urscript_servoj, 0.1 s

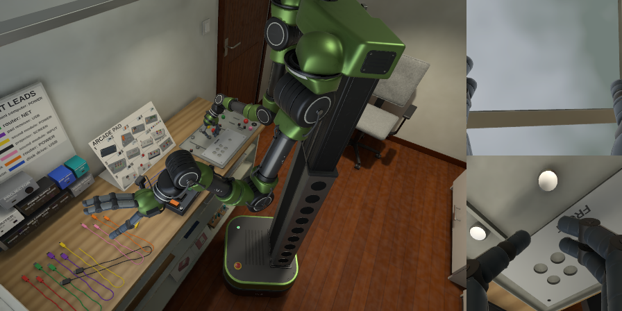R joints 45 -6 83 41 -68 96, 370 -412 70, 0 1 -100, -90 -44 0, 26, tips 0 -22 145, 12 21 147, -12 22 147. L joints 29 9 132 0 -98 0, 565 487 565, 87 48 -13, -11 -6 -99, 126, tips 0 75 145, 12 -74 147, -12 -74 147. Torso joints 825. Base. Camera 277 833 1184, -3 -70 -72, -100 -3 7
servoj([0.7845, -0.1122, 1.4473, 0.7227, -1.1921, 1.6724]) # right
rq_move(202) # right
set_thumb([0.000, -0.022, 0.145]) # right
set_index([0.012, 0.021, 0.147]) # right
set_middle([-0.012, 0.022, 0.147]) # right
servoj([0.5050, 0.1493, 2.3090, 0.0025, -1.7098, -0.0048]) # left
rq_move(0) # left
set_thumb([0.000, 0.075, 0.145]) # left
set_index([0.012, -0.074, 0.147]) # left
set_middle([-0.012, -0.074, 0.147]) # left
set_torso([0.825])
set_base([0.000, 0.000, 0.0000])

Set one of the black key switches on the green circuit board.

servoj([0.9169, -0.0817, 1.4023, 0.6394, -0.9123, 2.0129]) # right
rq_move(199) # right
set_thumb([0.000, -0.023, 0.146]) # right
set_index([0.012, 0.022, 0.147]) # right
set_middle([-0.012, 0.021, 0.146]) # right
servoj([0.5045, 0.1494, 2.3090, 0.0019, -1.7099, -0.0037]) # left
set_base([0.000, 0.000, -0.0005])
